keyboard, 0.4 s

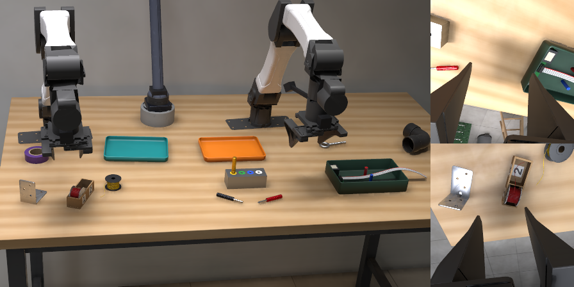R -287 806 1445, 1 100 7, 97 -3 23, 56. L 282 818 1605, 2 100 3, 95 -3 31, 75. Camera 933, 3 46 89, 100 -7 0

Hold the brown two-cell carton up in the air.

R> d8 f21 s6 i3 e10 j1
